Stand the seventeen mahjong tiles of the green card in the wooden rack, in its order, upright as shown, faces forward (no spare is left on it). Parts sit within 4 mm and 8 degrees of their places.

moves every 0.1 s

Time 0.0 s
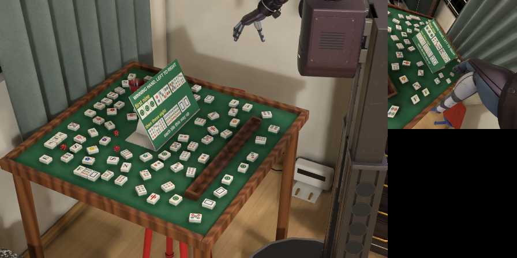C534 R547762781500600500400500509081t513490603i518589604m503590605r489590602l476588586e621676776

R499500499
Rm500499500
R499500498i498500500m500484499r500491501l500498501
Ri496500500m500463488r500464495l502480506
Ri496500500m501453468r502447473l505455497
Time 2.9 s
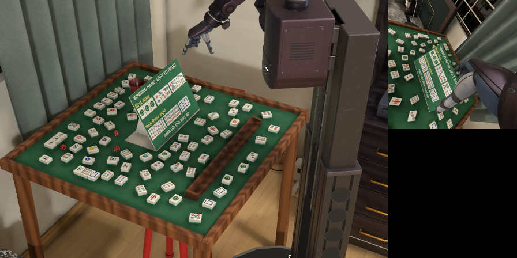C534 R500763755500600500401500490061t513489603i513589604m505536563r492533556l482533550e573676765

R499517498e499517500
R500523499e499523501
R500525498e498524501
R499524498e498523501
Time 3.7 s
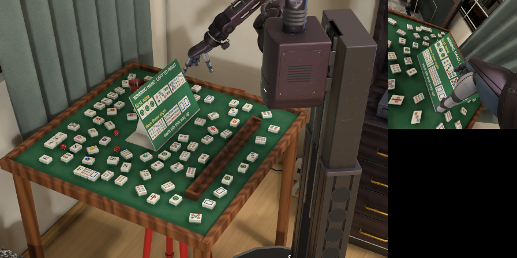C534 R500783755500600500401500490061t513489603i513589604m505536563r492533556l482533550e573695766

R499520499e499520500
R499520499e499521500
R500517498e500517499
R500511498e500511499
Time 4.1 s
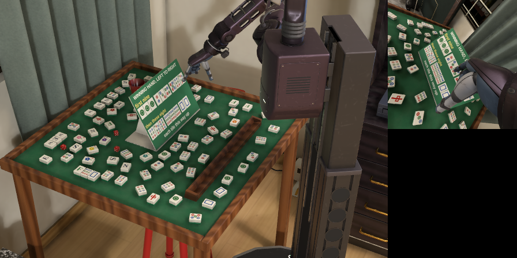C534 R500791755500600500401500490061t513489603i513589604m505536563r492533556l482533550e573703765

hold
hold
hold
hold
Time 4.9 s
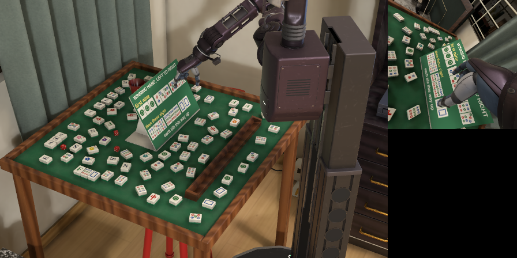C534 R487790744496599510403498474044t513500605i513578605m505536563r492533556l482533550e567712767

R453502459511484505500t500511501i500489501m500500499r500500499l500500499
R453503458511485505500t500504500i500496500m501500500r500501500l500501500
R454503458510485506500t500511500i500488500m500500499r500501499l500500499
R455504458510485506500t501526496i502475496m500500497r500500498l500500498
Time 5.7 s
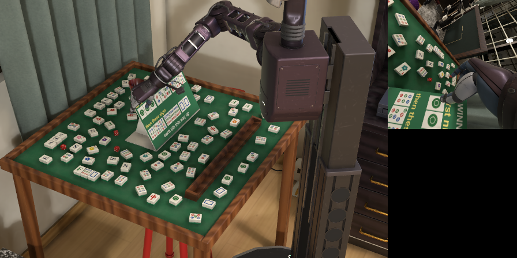C534 R447795710470590531424497435036t512506605i512573606m505537562r492534555l482533550e522730760

R456511460509488508500
R457513461508488508500
R457516462508488508500
R457518462507489508500
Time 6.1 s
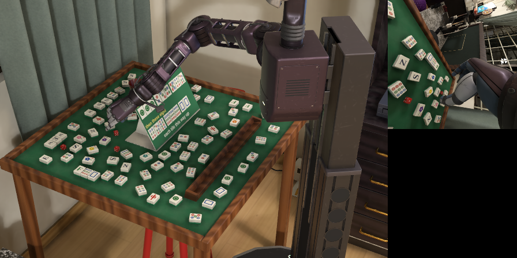C534 R428801694454582535437498423038t513505604i512574606m505537562r492534556l482533550e504737746

R459522463507490508500
R461526465507490507500
R466530470506491506500
R472533475504493505500
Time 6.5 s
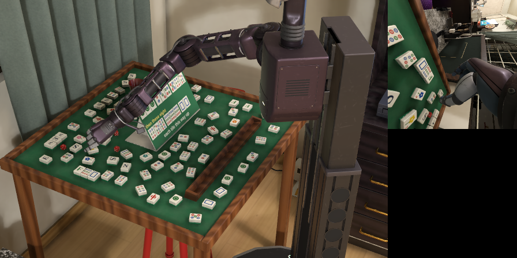C534 R411812679442574535448500415038t513505604i512574606m505537562r492534556l482533550e493746727

R481533482503495504500
R489530490502497503500
R495522496
R498515498
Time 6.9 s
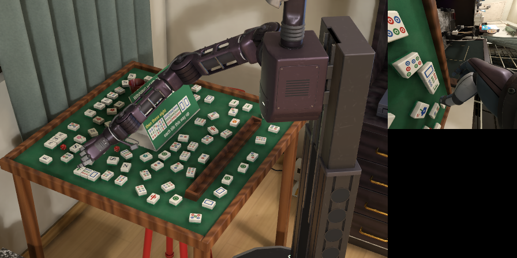C534 R406823675439571535451500413038t513505604i512574606m505537562r492534556l482533550e491755713

R500507499
hold
R501500500
hold
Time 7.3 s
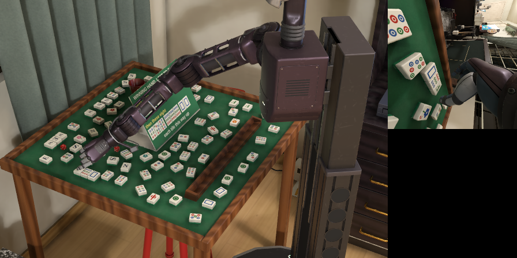C534 R406824675439571535451500413038t513505604i512574606m505537562r492534556l482533550e492757712

hold
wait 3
R502498499
hold
hold
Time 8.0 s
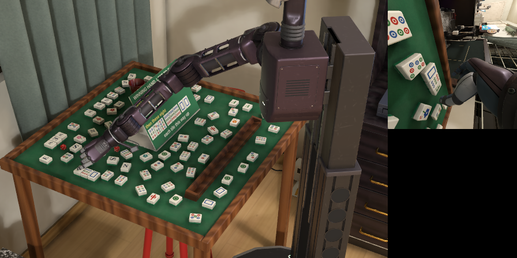C534 R407824675439571534451500413038t513505604i512574606m505537562r492534556l482533550e492757712

hold
R501508499t500507500i500497499
R501517498
R501521497i500496500
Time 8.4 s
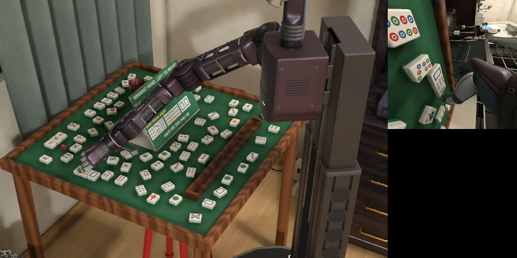C534 R407829675439571534451500413031t513510604i512571605m505537562r492534556l482533550e492760709

R501519499t500504500i500494500
R502515500t500503500i500494500
R501510499t500503500i500495500
R501505499t500503500i500495500
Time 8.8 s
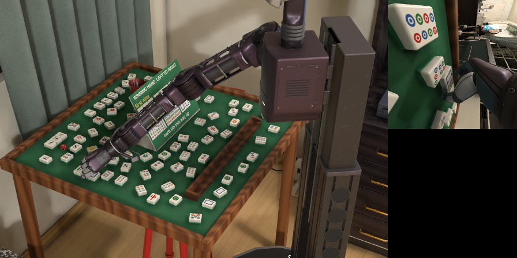C534 R407835675439571534451500413024t513514604i512565605m505537562r492534556l482533550e494764703

R501502499t500504500i500495500
Ri500495500
Rt500500501i500499500
Rt501507499i501493499m500500499r500500499l501500499
R501497499t501514497i502486497m500500497r500500497l501500498
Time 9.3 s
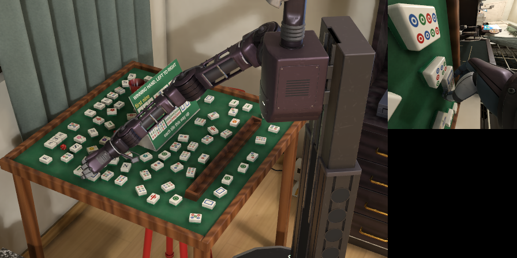C534 R407835675439571534451500413020t513516605i513562605m505536561r492534555l482533549e494765702

R500487499t501518496i502483496
R502477501501498501500m500500497l501500498
R516474506501491500500t501518496i502481495m500500497r500500498l500500498e499478545
R533477512500483500500t502518496r500500498e508476559
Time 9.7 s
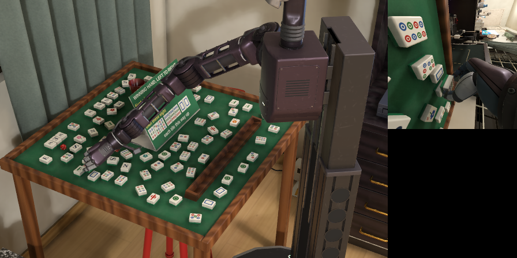C534 R411826676436570530459501409019t512517604i512561605m505537557r492534552l482533547e493759713

R549483518499474500500m500500497r500500498l500500498
R559487521500468500500
R563491522500465499500m500500498r500500498l500501498
R563494523500464499500
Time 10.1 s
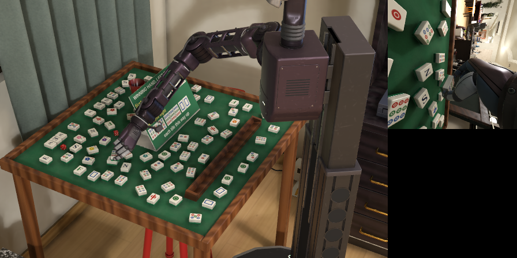C534 R434821684429570498503500400019t513517604i512561605m505537555r492534550l482534545e503749739

R562496523500464499500m500501498r500501498l500501498
R562498523500464499500
R562499522499464499500
R562500522500464500500
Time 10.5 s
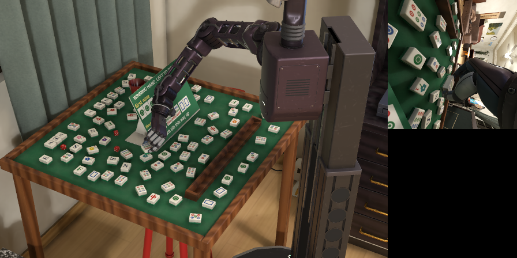C534 R461820693439570463552500415020t513517604i512561605m505538553r492534548l482534543e513742751

R562502523500463500500t501519495r500501499l500501500
R560503522500464499500
R559505522500464499500
R559506522500464499500
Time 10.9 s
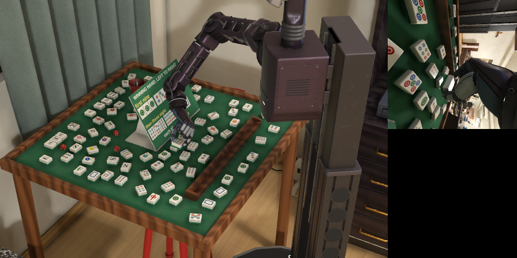C534 R487822702465570438587501451020t513517604i512561605m505538553r492535548l482535543e519739756

R557508521501466499500
R553510518501468499500
R543511514500473499500
R533512511500479499500
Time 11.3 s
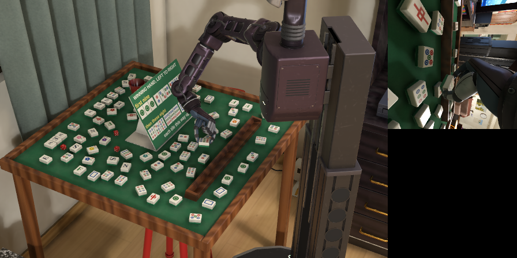C534 R508826709493570429600500491020t513517604i512561605m505538553r492535548l482535543e521739757

R522513508501486500500
R512512504501492500500
R505513501e493507494
R502514500e492508493
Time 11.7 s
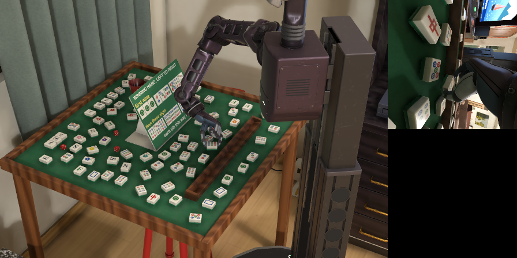C534 R513831711501571429600500501020t513517604i512561605m505538553r492535548l482535543e520742756

R500511499
R500508499t500518496r499501499
R500504499
R500502499
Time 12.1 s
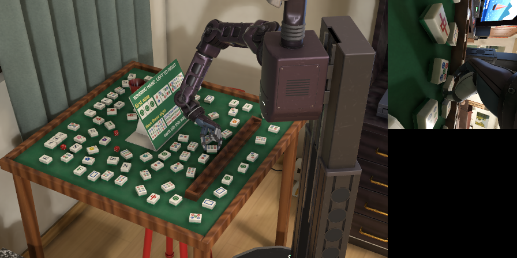C534 R512834711501571429600500501020t512517604i512561605m505538553r491536547l482535543e518745754

hold
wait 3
Rt500514497i502486497
Rt500505499i501495499
Rt500499500i500501500
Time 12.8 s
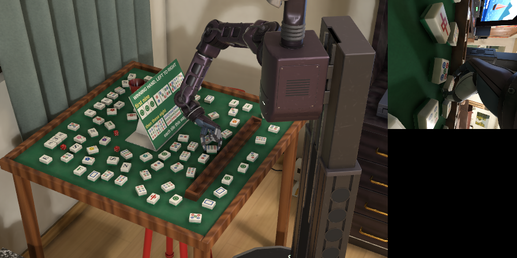C534 R512835711501571429600500501020t512516604i512561605m505538553r491536547l482535543e518745754

Rt500497500i500503500
Rt500495500i500505500
Rt500493500i500508500m500499504r500499504l501498502
Ri500506500m500499506r500499503l500499502
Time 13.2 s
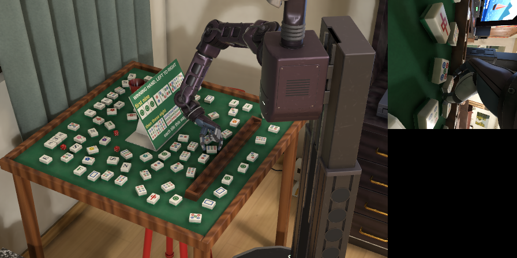C534 R512835711501571429600500501028t512511604i512567605m505537554r491536548l482535543e518745754

Rt501498500m500499506r500498505l500499504
Rm500500505r500500503
R500498499i501500500m500500504r500501503
R500495499r500500502l500500501
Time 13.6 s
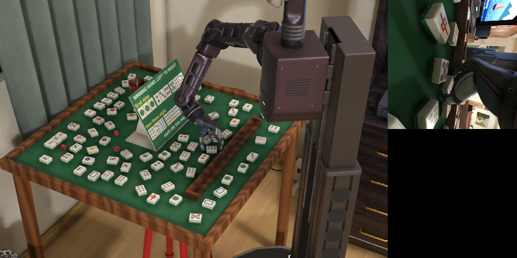C534 R512834711501571429600500501032t513509604i512570605m505536561r491535553l481534547e518745754

R501489499l500500501
R500482499500501500500l500500501
R493472498500508499500r500500501l501500501
R485465496501516498500l501500501
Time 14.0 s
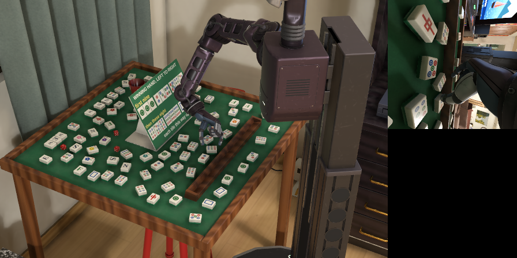C534 R511827710498571430600500496031t513509604i513570605m505536562r491534554l481534548e521740757

R476467494501525496500
R468473493501533495500r500499501
R464480493501537495500
R464485493501537496500l500499501
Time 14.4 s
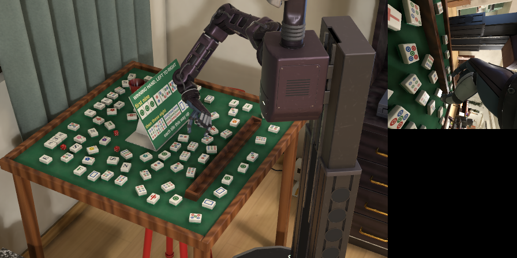C534 R498815708472573438588494454031t513509604i513570605m505536562r491534555l482534549e528733762

R464490493502537496500
R464492492502537495500
R463494492501537495500
R463496492502537496500
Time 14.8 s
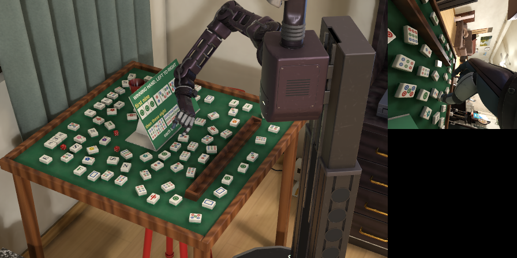C534 R482812706450578461552490415031t513509604i513570605m505536562r491534556l482533550e530732763

R463498492502538496500
R462499491502537496500
R462501491502537496500
R461502491502537496500
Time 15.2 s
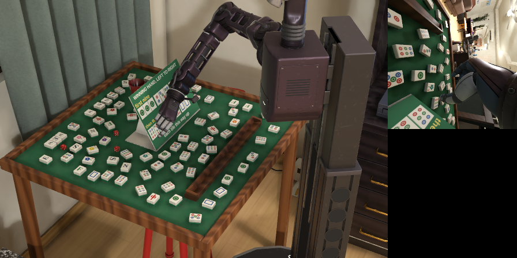C534 R465811704443582493499491400031t513509604i513570605m505536562r491534556l482533550e526733761

R461505491502538495500e473511485
R460507491503537495500
R464511492503534496500
R465513492502532497500
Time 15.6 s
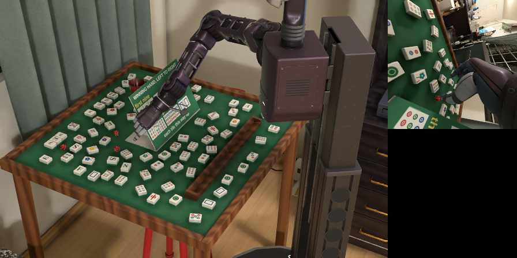C534 R449814702454586524448496415031t513509604i513570605m505536562r491534556l482533550e514738754

R471516493502527497500
R478518494502521497500
R487516496502513499500
R494513497501506500500
